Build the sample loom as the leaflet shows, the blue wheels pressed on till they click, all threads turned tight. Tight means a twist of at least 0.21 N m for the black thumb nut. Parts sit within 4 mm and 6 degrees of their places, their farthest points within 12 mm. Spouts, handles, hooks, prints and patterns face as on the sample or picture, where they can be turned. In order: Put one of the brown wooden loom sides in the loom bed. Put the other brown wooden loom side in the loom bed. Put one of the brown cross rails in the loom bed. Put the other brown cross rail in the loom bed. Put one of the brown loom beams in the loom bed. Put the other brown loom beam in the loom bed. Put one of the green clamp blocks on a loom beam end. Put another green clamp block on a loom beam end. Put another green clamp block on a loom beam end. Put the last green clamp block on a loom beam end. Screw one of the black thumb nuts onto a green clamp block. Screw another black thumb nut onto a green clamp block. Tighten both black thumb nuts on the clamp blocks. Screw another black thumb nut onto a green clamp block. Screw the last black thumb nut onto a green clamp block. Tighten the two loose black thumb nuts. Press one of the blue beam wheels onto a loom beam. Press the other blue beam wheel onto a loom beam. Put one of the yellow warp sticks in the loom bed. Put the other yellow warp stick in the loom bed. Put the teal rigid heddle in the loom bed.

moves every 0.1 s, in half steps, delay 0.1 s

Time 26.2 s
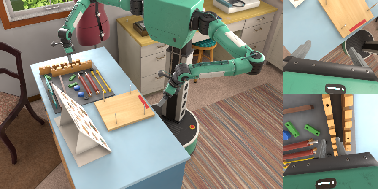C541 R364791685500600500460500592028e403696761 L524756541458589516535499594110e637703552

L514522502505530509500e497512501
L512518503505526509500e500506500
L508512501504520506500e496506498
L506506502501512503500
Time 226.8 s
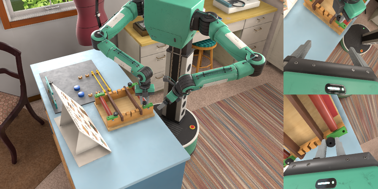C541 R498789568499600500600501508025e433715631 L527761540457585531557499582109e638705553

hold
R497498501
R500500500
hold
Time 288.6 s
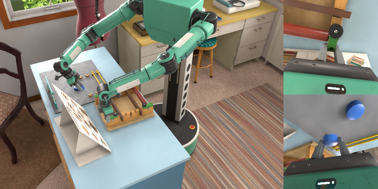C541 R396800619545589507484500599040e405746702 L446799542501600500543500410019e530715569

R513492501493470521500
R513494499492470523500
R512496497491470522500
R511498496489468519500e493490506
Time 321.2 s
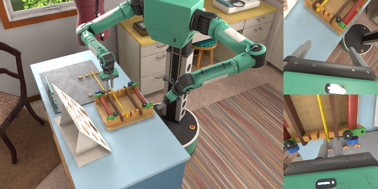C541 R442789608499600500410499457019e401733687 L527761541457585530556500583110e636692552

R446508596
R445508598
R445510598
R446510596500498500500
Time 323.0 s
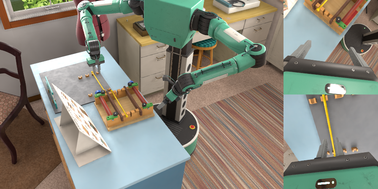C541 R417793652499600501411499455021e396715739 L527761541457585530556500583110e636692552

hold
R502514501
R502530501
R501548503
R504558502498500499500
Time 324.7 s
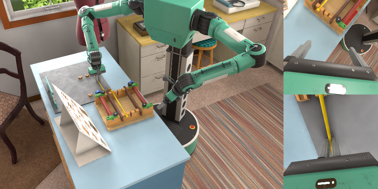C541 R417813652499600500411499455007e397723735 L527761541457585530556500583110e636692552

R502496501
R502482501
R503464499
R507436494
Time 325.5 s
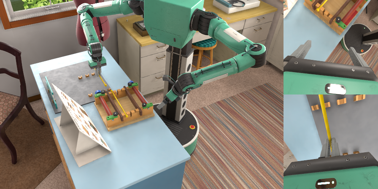C541 R421793647499600500410499456007e396718735 L527761541457585529556500583110e636692552

R560448432e492524412
R566464426
R568478423500502500500
R571490421
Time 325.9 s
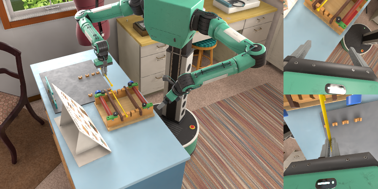C541 R434784631499600500410499456007e394723718 L527761541457585530556500583110e636692552

R571496421
R571502421
R571506421500502500500
R569508421
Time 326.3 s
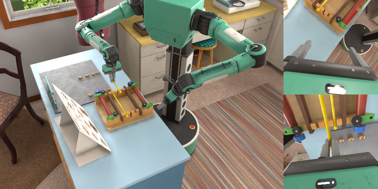C541 R449783614499600500410500457007e398731694 L527761541457585530556500583110e636692552

R569510421
R570516423498502499500
R566520426e550518413
R557528437e546514428
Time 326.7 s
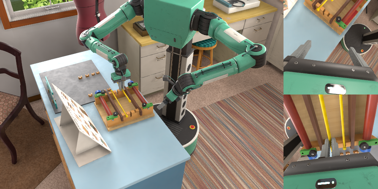C541 R464787596499600501409500458007e408737673 L527761541457585530556500583110e636692552

R545532452
R527530472
R509522489
R502512501
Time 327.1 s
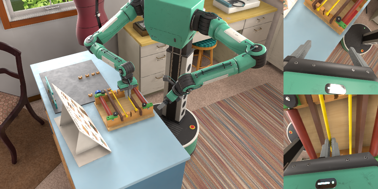C541 R473793587499600500409500458007e416740661 L527761541457585530556500583110e637692552

R498504504
hold
R499498502
hold
hold
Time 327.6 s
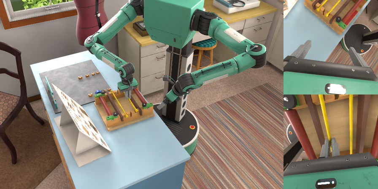C541 R473795586499600500409500458007e417741661 L527761541457585530556500583110e637692552

R498498504
hold
R498498504
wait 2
R498504504
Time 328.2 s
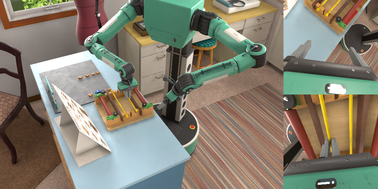C541 R472795587499600500409500458007e417741661 L527761541457585530556500583110e637692552

R498510504
R498514504
R498512504
R499512502
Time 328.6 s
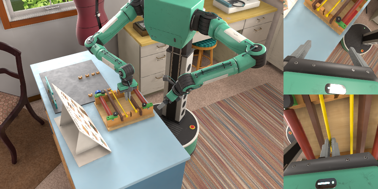C541 R472797587499600500409500458007e417742661 L527761541457585530556500583110e637692552

R499514502
R500514504
R500512504
hold
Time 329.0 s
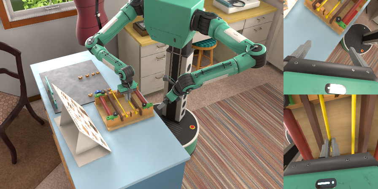C541 R472800587499600500409500458007e418743662 L527761541457585530556500583110e637692552

R499500502
hold
hold
R499500502500500500510
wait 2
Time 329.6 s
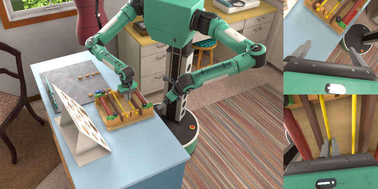C541 R472800587499600500409500458013e418743662 L527761541457585530556500583110e636692552

hold
R498488504
R494472504
R475456509
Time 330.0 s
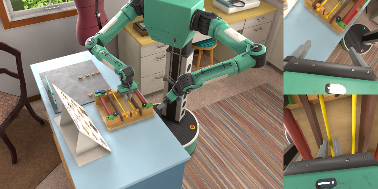C541 R472800587499600500409500458017e418743662 L527761541457585530556500583110e637692552

R444444513
R418442519
R403454524
R394468524500498500505
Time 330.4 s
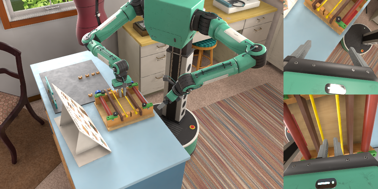C541 R461789589499600500409500458017e411737667 L527761541457585530556500583110e637692552

R391478525e459466556
R391482525e464466554
R391484525
R391488525
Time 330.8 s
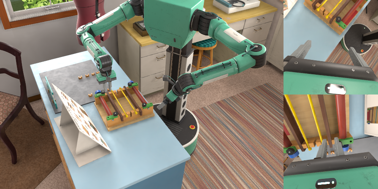C541 R438784594500600500410500457022e402730679 L527761541457585530556500583110e637692552

R389492524
R389492524
R391492525499498502500
R391490525
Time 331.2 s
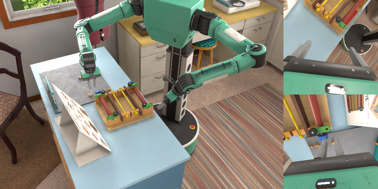C541 R414782599500600501410500457022e397726690 L527761541457585530556500583110e637692552

R389490524
R391492525e490478518
R391492525
R391492525
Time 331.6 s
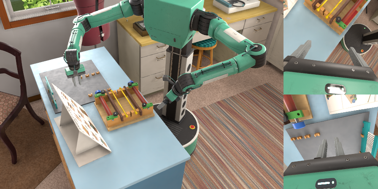C541 R390780604500600500410500456022e395721697 L527761541457585530556500583110e637692552

R391492525
R392492523
R392490523499498502500
R398492524
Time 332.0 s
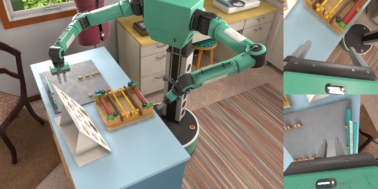C541 R366779610500600500410500456022e394719699 L527761541457585529556500583110e637692552

R408492522
R428494515
R454494511e500486470
R478496506e501490478
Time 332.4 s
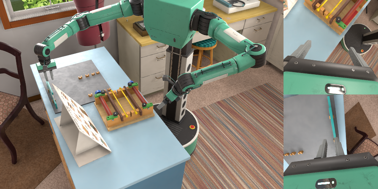C541 R346778614500600500410500456022e394717694 L527761541457585529556500583110e637692552

hold
R501498503
hold
R502498501500500500500
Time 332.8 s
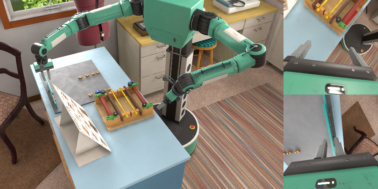C541 R343777615500600500410500456022e394716693 L527761541457585529556500583110e637692552

hold
hold
hold
hold
R504498502
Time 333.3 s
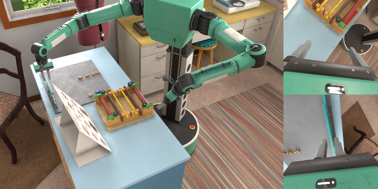C541 R343777615500600500410500456022e394716693 L527761541457585530556500583110e637692552

hold
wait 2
R504514502
R504532502
R503550503500498500500
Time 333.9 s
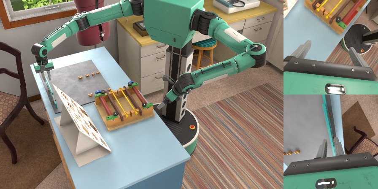C541 R343780614500600500410500456022e394716693 L527761541457585529556500583110e637692552

R501556503
R504548502
R504532502
R504514502
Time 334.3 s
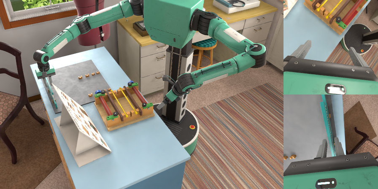C541 R343791614500600501411500455022e396721691 L527761541457585530556500583110e637692552

R502504501
hold
R501498503
R501498503500500500478
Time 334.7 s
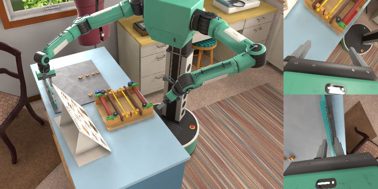C541 R343792614500600501411500455022e396722690 L527761541457585529556500583110e637692552

hold
hold
hold
R504494502
R504480502
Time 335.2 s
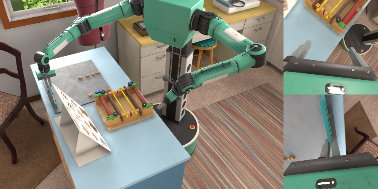C541 R343792615500600501411500455007e396722690 L527761541457585530556500583110e637692552

R504458502
R504426502
R506400502
R509386499e488456502
